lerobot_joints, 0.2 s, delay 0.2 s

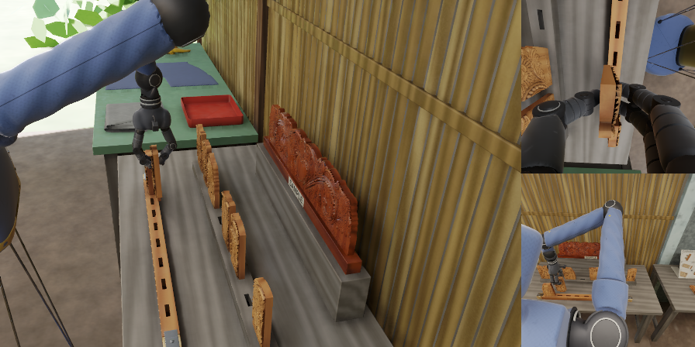R joints 118 10 -108 120 -66 18 23, 561 103 202, 0 -1 -100, -100 8 0, 14, tips 0 -19 176, 15 17 178, -15 17 178. Torso joints 658. Base. Camera 384 -1250 898, 32 82 -48, 94 -35 4
{"j1.pos": 118.2, "j2.pos": 10.0, "j3.pos": -108.2, "j4.pos": 119.6, "j5.pos": -65.6, "j6.pos": 18.0, "j7.pos": 23.5, "grip.pos": 9, "thumb_x.pos": 0.0, "thumb_y.pos": -19.3, "thumb_z.pos": 175.9, "index_x.pos": 15.2, "index_y.pos": 17.1, "index_z.pos": 177.6, "middle_x.pos": -15.2, "middle_y.pos": 17.1, "middle_z.pos": 177.5, "t1.pos": 657.5, "forward.pos": 0.0, "left.pos": 0.0, "turn_left.pos": 0.0}

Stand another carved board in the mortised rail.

{"j1.pos": 117.1, "j2.pos": 8.0, "j3.pos": -107.4, "j4.pos": 120.5, "j5.pos": -65.1, "j6.pos": 16.5, "j7.pos": 26.5, "grip.pos": 0, "thumb_x.pos": 0.0, "thumb_y.pos": 3.4, "thumb_z.pos": 166.0, "index_x.pos": 15.2, "index_y.pos": -0.7, "index_z.pos": 170.1, "middle_x.pos": -15.2, "middle_y.pos": 0.0, "middle_z.pos": 170.4, "t1.pos": 656.2, "forward.pos": 0.0, "left.pos": 0.0, "turn_left.pos": 0.0}
